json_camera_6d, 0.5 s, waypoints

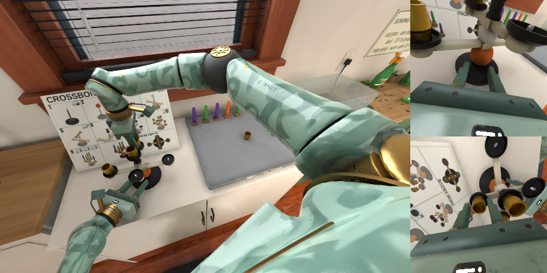R -248 16 534, -1 67 74, 23 72 -65, 38. L -244 168 558, 27 -48 84, 96 21 -19, 41. Base. Head -37 48. Camera 552, 0 -67 -74
{"right": {"position": [-0.248, 0.016, 0.534], "rotation": [0.973, -0.163, 0.163, 0.230, 0.720, -0.655], "gripper": 0.038}, "left": {"position": [-0.244, 0.168, 0.558], "rotation": [0.084, -0.854, -0.514, 0.958, 0.211, -0.193], "gripper": 0.041}, "base": [0.000, 0.000, 0.000], "head": [-0.639, 0.833]}

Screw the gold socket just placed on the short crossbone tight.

{"right": {"position": [-0.249, 0.015, 0.534], "rotation": [0.260, -0.711, 0.653, 0.966, 0.198, -0.168], "gripper": 0.038}, "left": {"position": [-0.244, 0.174, 0.564], "rotation": [0.092, -0.865, -0.494, 0.958, 0.213, -0.193], "gripper": 0.040}, "base": [0.000, 0.000, 0.000], "head": [-0.638, 0.834]}
